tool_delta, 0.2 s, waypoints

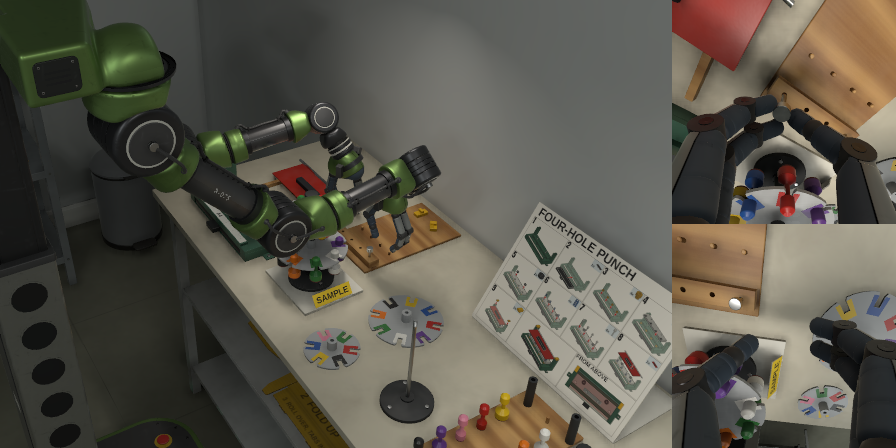R 141 1113 1492, 0 100 1, 73 1 -68, 46, tips 0 -32 145, 12 31 146, -12 31 146. L 48 1134 1657, 0 100 0, 89 0 -46, 5, tips 0 11 145, 12 -15 147, -12 -7 145. Base. Camera 2038, 1 58 81, 100 -2 0

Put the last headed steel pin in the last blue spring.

R516441524500500500499t500500500i500500500m500500500 L540489505500500500495t500496498i500508497m500500500 B500500500
